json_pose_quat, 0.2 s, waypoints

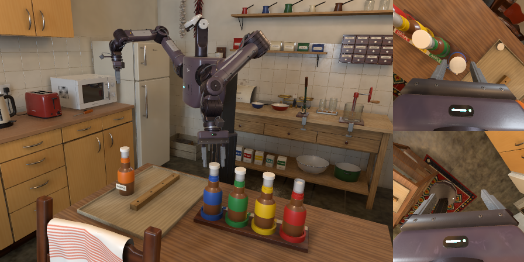R 488 -337 424, 0 0 -100, 0 -100 0, 110. L 229 641 232, 7 35 -93, 98 -19 0, 57. Base. Camera 613 1503 646, -33 -90 -29, -94 33 3
{"right": {"position": [0.488, -0.337, 0.424], "rotation": [0.000, -1.000, 0.000, 0.001], "gripper": 0.110}, "left": {"position": [0.229, 0.641, 0.232], "rotation": [0.116, -0.760, -0.624, -0.139], "gripper": 0.057}, "base": [0.000, 0.000, 0.000]}

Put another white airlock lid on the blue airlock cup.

{"right": {"rotation": [0.001, -1.000, 0.000, 0.001]}, "left": {"position": [0.229, 0.642, 0.232], "rotation": [0.115, -0.760, -0.624, -0.138], "gripper": 0.059}}
